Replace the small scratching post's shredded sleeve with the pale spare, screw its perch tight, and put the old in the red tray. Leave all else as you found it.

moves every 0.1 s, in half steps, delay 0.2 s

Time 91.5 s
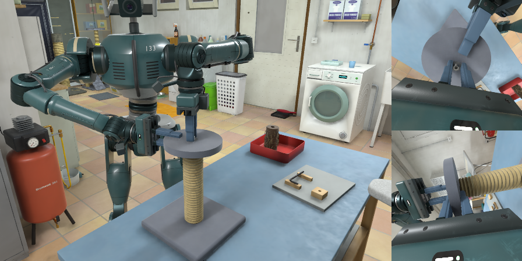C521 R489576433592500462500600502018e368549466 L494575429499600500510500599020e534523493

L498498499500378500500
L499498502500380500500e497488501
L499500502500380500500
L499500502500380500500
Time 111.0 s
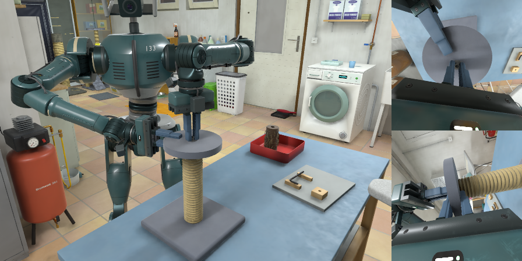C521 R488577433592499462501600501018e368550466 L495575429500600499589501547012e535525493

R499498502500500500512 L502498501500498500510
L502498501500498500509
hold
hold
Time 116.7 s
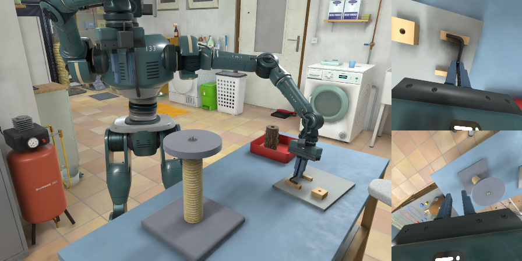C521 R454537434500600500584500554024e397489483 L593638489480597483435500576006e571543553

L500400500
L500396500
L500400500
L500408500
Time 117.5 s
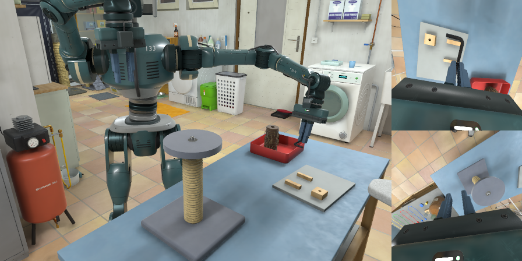C521 R454537434500600500584500554024e397489483 L593603490480597483435500576006e571538565

hold
hold
hold
B499501505
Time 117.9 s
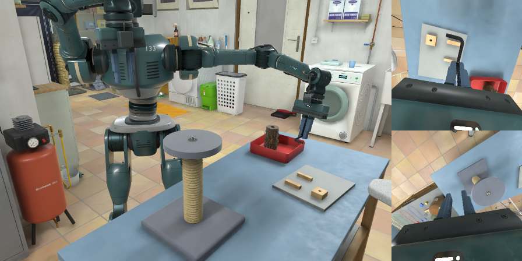C521 R454537434500600500584500554024e397489483 L593600490480597484435500576006e571538565

B497504519
B494507537
B492509551
B491510555
B492509548
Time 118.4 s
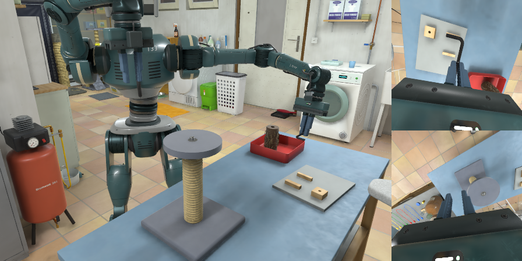C521 R461537436501600500581500558024e402489483 L598600499481597483431500572006e572538574

B494506533
L499498497500500500500 B498503516
B500503515
L497500496 B501508529
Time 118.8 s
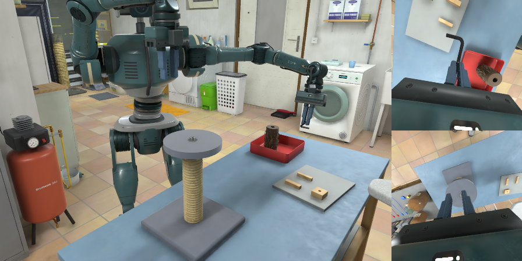C521 R482537446500600500572500569024e417489483 L609601527484597480422500562006e572538597

B500513546
B500516554
L503502504 B500515552
B500511539
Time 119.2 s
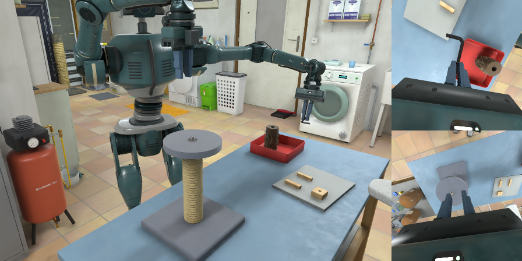C521 R494537450501600500566500575024e427489482 L614600541486597479417500555006e572538609

B500505520
hold
hold
hold
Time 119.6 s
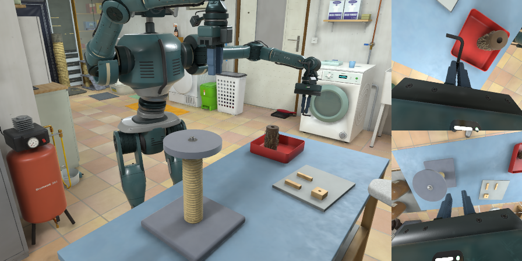C521 R513537460500600500557500582024e441489483 L621601565488596477411500545006e571538626

hold
hold
hold
hold
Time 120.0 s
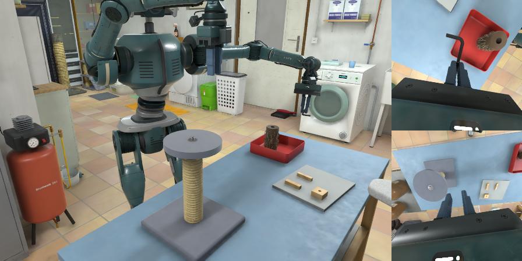C521 R512537459500600500557500582024e441489483 L620601564488597477411500546006e571538625

L486488488498500499500
L471476473494498499500
L449458452483494502500
L430446432470492504500
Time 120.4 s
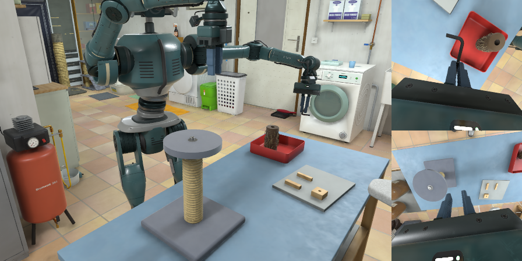C521 R512537459500600500557500582024e441489483 L618599562488596476411500545006e570538626

L413448421461488508500
L401454414454486514500
L396458411452482526500
Re500500500 L393458412450480537500e481510526
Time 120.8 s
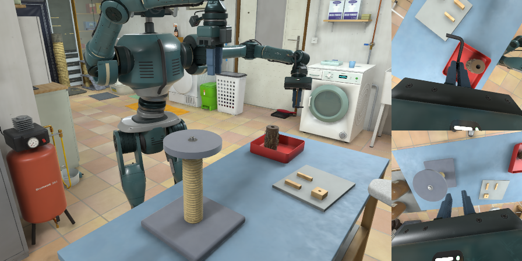C521 R512537459500600500557500582024e441489483 L603589547487588454408506538006e566537633

L393458412451480548500
L392456414455480557500
L393458417463478568500
L393456417468478576500
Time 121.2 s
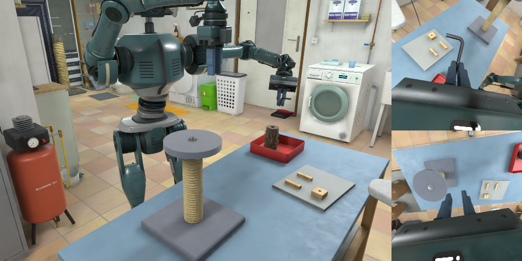C521 R512537459500600500557500582024e441489483 L577578527472557422404485523006e562539638

L396456418477480581500
L401458423484484580500
L423468440492488564500
L448480458498492545500
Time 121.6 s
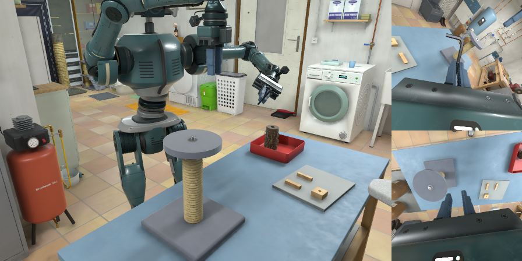C521 R512537459500600500557500582024e441489483 L554569510462522410424438517006e567539632

L456484467500494537500
L456484467500494534500
L459484466500494534500
L459484466502496533500e521492457
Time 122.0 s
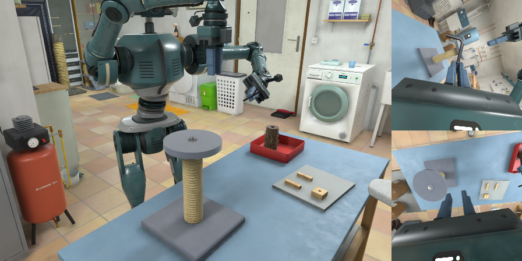C521 R512537459500600500557500582024e441489483 L544565502462510408445418514006e571539624

L457484465504496534500e522492455
L456484464505494532500e521498450
L457484465505494532500e518500451
L456482464505496532500
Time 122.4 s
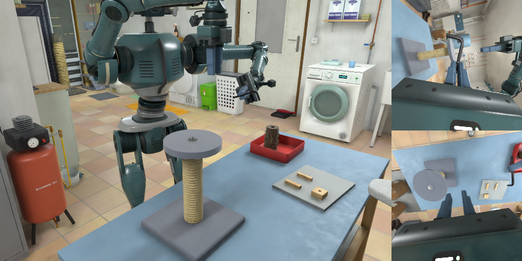C521 R512537459500600500557500582024e441488483 L536562495462504407464407511006e574538617

L452482462506496531500
Re500502500 L450484459509496530500e514482424
L451482457509496530500e510472414
L447480443506496522500e506462396
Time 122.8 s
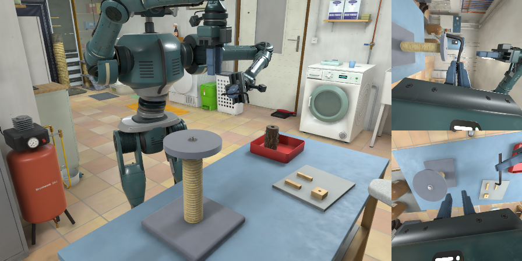C521 R512537459500600500557500582024e441489483 L524558487465500406488401505006e579536601

L441478429504496514500
L445478422503498506500
L455478423
L469480435
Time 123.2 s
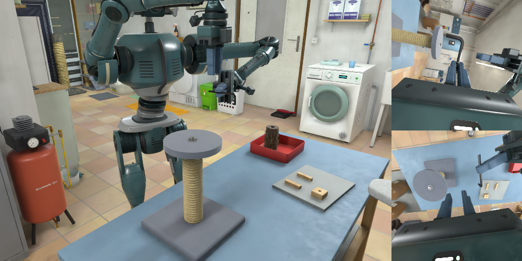C521 R512537459500600500557500582024e441489483 L512554473467499406500400501006e578528577

L481486451
L490492472
hold
hold
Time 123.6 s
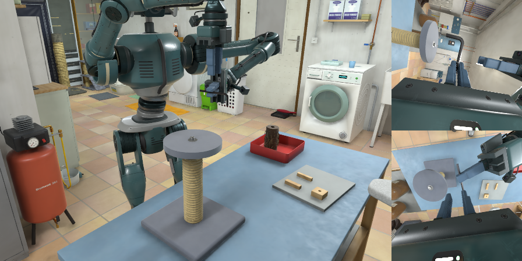C521 R512537459500600500557500582024e441489483 L507551462467500406500400500006e575525564

hold
hold
hold
R505524503500498500500
R511546508501498498500
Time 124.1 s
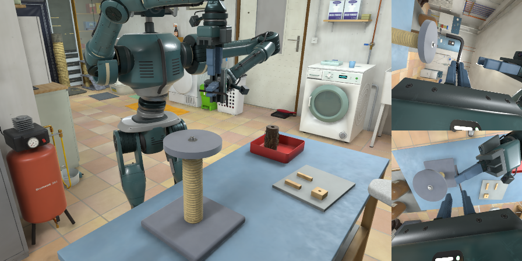C521 R512537459500600500557500582024e441489483 L507551462467499406500400501006e574525564

R513562509501498498500
R512562507501498498500
R507554504
R502542501
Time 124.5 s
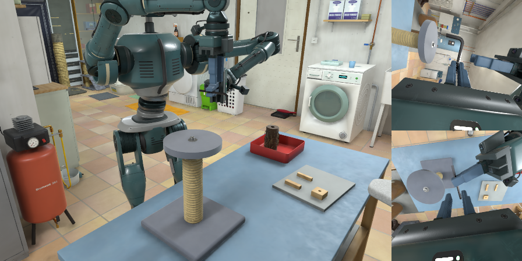C521 R514545461501600500556499583024e441491481 L507551462467500406500400501006e574525564

R500524500
hold
hold
R499498502500500500476
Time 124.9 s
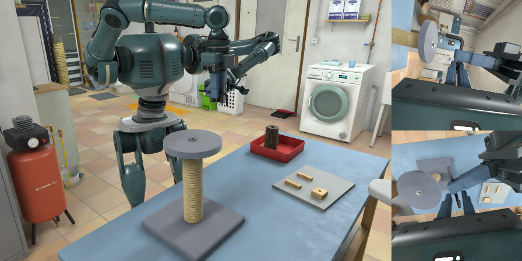C521 R515554461502600501556498583024e441493479 L507551462467500406500400501006e575525564

hold
hold
hold
hold
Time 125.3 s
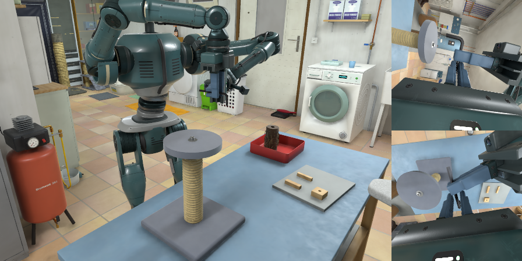C521 R515554461502600501556499583012e441493479 L507551462467499406500400501006e575525564

hold
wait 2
L500500500500500500530
hold
hold
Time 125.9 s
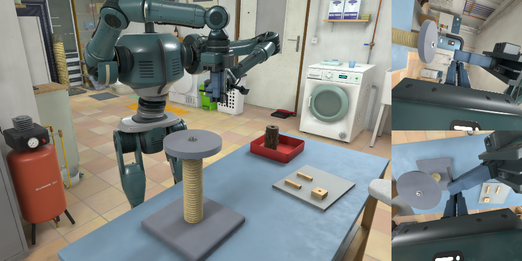C521 R515554461502600501556498583005e441493479 L507551462467499406500400501007e575525564

hold
hold
hold
R497500489500498500500
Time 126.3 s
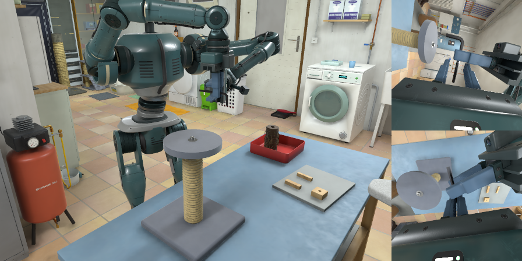C521 R515554461502600501556498583005e441493479 L507551462467499406500400501036e575525564

R489500469
R479504455500484500500
R470508447499458502500
R459512441497432501500
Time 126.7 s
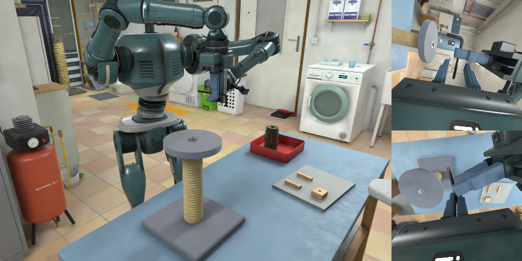C521 R513554457502600501554499584005e441494478 L507551462467499406500400501036e575525564

R450518434498416499500e462520466
R445524429500404500500e460524465
R446526427499400502500e465530465
R452524428497400501500e470532468 L499510497500500500506
